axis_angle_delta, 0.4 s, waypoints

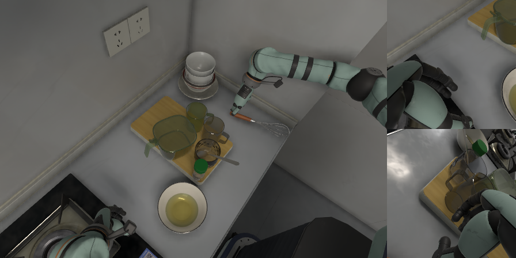R 525 -330 116, 2 -18 -98, 7 98 -18, 16, tips 14 20 90, 14 59 90, 6 37 62. L 550 202 165, -35 -35 -87, -93 21 29, 40, tips 12 -13 105, 18 -66 105, 3 -65 105. Camera 395 221 796, 26 -47 -85, -79 -60 9

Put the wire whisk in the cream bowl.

right position: -2.0 -3.6 -4.2; rotation: -0.22 0.09 0.97 12.6; gripper: 2.0; thumb: 0.0 -0.3 0.1; index: -0.1 0.4 0.1; middle: 0.0 0.0 0.1
left position: 0.0 0.0 0.0; gripper: 4.0; thumb: 0.0 0.0 0.0; index: 0.0 0.0 0.0; middle: 0.0 0.1 0.0
